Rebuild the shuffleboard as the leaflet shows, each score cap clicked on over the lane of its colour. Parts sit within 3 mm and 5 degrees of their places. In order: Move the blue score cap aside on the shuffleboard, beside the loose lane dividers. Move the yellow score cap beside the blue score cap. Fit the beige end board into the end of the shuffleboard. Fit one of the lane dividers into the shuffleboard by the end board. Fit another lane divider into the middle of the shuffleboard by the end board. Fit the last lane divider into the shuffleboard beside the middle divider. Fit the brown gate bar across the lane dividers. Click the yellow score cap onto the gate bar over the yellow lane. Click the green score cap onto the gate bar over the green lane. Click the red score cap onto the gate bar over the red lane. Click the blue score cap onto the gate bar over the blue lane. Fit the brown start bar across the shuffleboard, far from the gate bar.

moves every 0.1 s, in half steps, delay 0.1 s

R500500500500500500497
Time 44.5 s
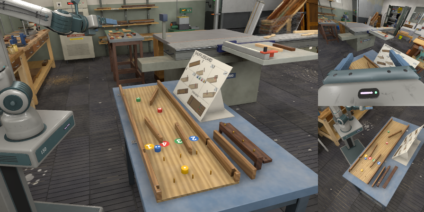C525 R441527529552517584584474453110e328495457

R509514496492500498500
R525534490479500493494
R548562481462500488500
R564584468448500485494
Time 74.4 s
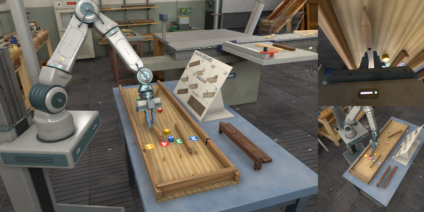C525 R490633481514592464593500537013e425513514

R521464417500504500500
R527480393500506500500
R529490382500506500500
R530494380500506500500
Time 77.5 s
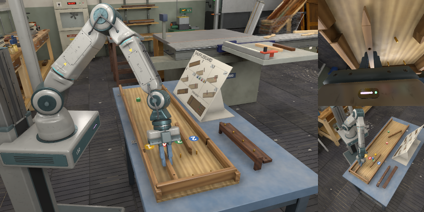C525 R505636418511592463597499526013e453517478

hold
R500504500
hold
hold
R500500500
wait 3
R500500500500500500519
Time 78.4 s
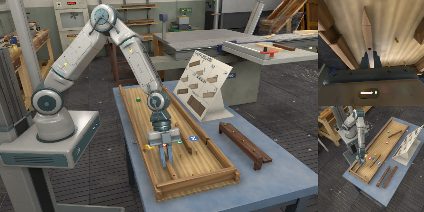C525 R505637418511592463597499526013e453518478

hold
hold
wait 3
R500486500
R501468504500498500500
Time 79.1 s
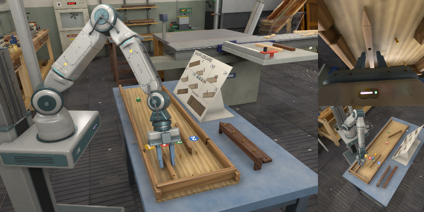C525 R505637418511592463597499526032e453518478

R501444523500490500500
R497434547500478500500
R495446585498460500500
R492472615498444500500
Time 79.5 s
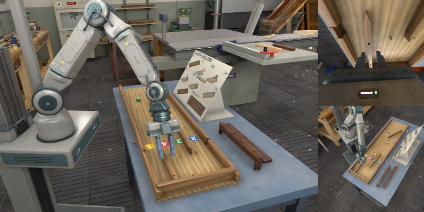C525 R505627422514592464594499533032e446511480

R493492634498434500500
R490498638500432500500
R492500640500434500500
R492500640500434500500
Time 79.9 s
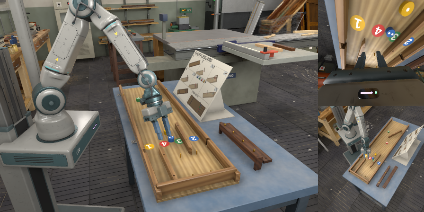C525 R504623448528592472572499570032e432504485

R490500640500434500500
R490500638500434500500
R488500639500434500500
R488500641502432500500
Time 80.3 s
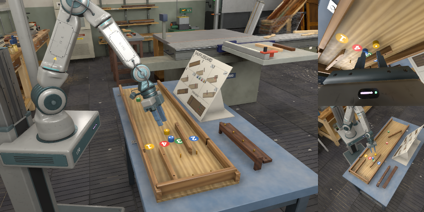C525 R502623476538591487533500594032e425501487

R488500641502432500500
R488498639502434500500
R486500641500434500500
R486500641502434500500
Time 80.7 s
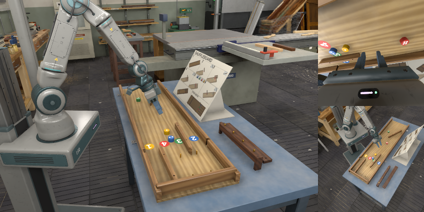C525 R499623505540591506486500599032e424500486

R484500640502432499500
R484500640502434499500
R484500640502434500500
R484500640502434500500
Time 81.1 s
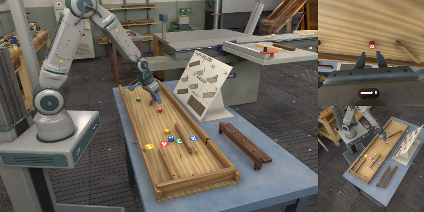C525 R496623534534591523442501581032e430503485

R483500636502434500500
R481500633502434500500
R485502620502442500500
R488502600502450500500
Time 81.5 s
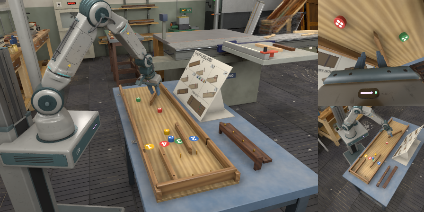C525 R492623562519591536411500546032e444512487

R490500572502464500500
R492498548502476500500
R496500524502488500500
hold
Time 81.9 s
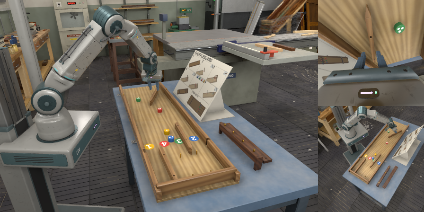C525 R491623578508591541402500520032e453520490

hold
hold
hold
R499512498
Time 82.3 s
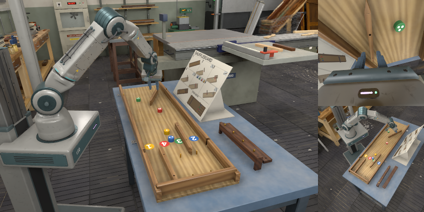C525 R490623580507591541402500518032e453521490

R497528497500500498500
R497548497
R496556499
R500550500
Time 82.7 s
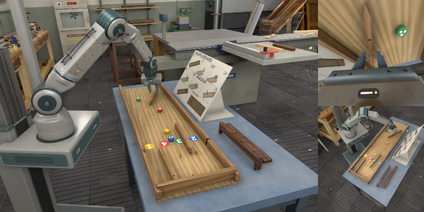C525 R490630579508591541402500518032e454523492

R500536500
R500518498
hold
hold
